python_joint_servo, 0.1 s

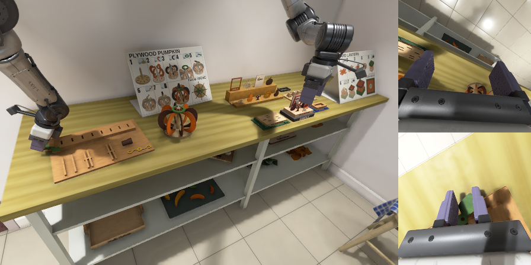R joints -14 57 -96 73 -1 -42 40, -171 -543 46, -26 -43 -86, -86 52 0, 26. L joints 26 34 -53 109 40 -93 -119, 414 165 280, 5 -4 -100, 12 -99 4, 94. Torso joints 664. Base. Camera 612 -541 555, -57 58 -59, 67 74 7
right.servo_j([-0.237, 0.992, -1.684, 1.281, -0.011, -0.731, 0.691])
right.gripper.move(0.026)
left.servo_j([0.450, 0.595, -0.918, 1.907, 0.698, -1.630, -2.077])
left.gripper.move(0.094)
torso.move(0.664)
base.move(0.000, 0.000, 0.000)

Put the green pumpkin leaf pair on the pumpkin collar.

right.servo_j([-0.235, 1.090, -1.670, 1.496, 0.009, -0.836, 0.689])
right.gripper.move(0.023)
